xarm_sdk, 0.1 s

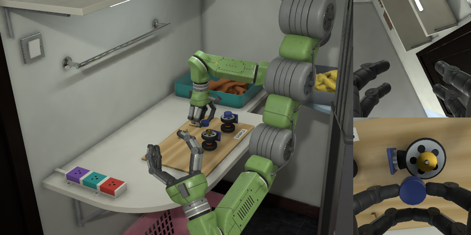R 398 -230 858, 0 -1 -100, 50 87 -1, 27, tips 17 -20 130, 18 22 130, -18 5 129, -18 -5 130. L 409 451 1153, 43 -53 73, 89 11 -45, 61, tips 19 39 147, 18 -39 147, -18 -39 147, -18 39 147. Base. Camera 233 1407 1697, 14 -89 -44, -99 -14 -4
right.set_servo_cartesian([397.5, -230.0, 857.6, -179.6, 0.1, 150.0])
right.set_gripper_position(180)
right.move_thumb(17.2, -20.2, 130.5)
right.move_index(18.4, 22.5, 130.4)
right.move_middle(-18.4, 4.9, 129.5)
right.move_ring(-18.4, -5.1, 129.8)
left.set_servo_cartesian([408.9, 450.6, 1153.4, -31.6, 31.1, -100.5])
left.set_gripper_position(413)
left.move_thumb(18.8, 38.5, 146.6)
left.move_index(18.4, -38.8, 146.7)
left.move_middle(-18.4, -38.8, 146.7)
left.move_ring(-18.4, 39.0, 146.6)
base.move(0.0, 0.0, 0.0)

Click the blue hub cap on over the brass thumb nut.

right.set_servo_cartesian([398.7, -211.3, 864.3, -179.9, -0.3, 150.0])
right.set_gripper_position(82)
right.move_thumb(18.1, -2.5, 120.4)
right.move_index(18.4, -4.8, 114.4)
right.move_middle(-18.4, -17.2, 112.4)
right.move_ring(-18.4, 17.6, 112.6)
left.set_servo_cartesian([408.8, 450.4, 1153.5, -31.6, 31.1, -100.5])
left.set_gripper_position(417)
left.move_thumb(18.8, 38.7, 146.6)
left.move_index(18.4, -38.6, 146.7)
left.move_middle(-18.4, -39.4, 146.7)
left.move_ring(-18.4, 39.5, 146.6)
base.move(-0.1, 0.1, 0.0)
